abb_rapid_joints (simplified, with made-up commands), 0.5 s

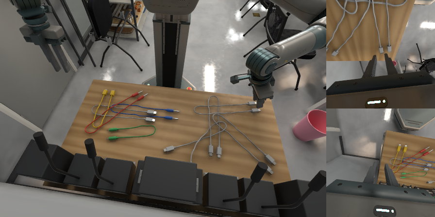R joints 105 74 -106 126 -95 80 -128, 496 -401 205, 17 0 -99, 0 100 0, 30. L joints 68 62 -82 119 66 -108 157, 480 443 94, -8 41 -91, -98 -19 0, 30. Torso joints 757. Base. Camera 933 81 693, -52 -7 -85, -13 99 0
T_ROB_R: MoveAbsJ [105.2,74.3,-106.3,126.3,-95.5,80.0,-127.8], v10, fine, tool0;
T_ROB_R: g_MoveTo 30.4;
T_ROB_L: MoveAbsJ [67.7,61.6,-81.7,118.5,65.6,-107.6,156.6], v10, fine, tool0;
T_ROB_L: g_MoveTo 29.8;
Set_torso [756.6];
Set_base [0.0,0.0,0.0];

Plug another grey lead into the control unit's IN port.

T_ROB_R: MoveAbsJ [105.3,74.3,-106.2,126.2,-95.4,80.1,-127.8], v10, fine, tool0;
T_ROB_L: MoveAbsJ [66.7,62.9,-82.8,118.2,64.4,-105.7,156.2], v40, fine, tool0;
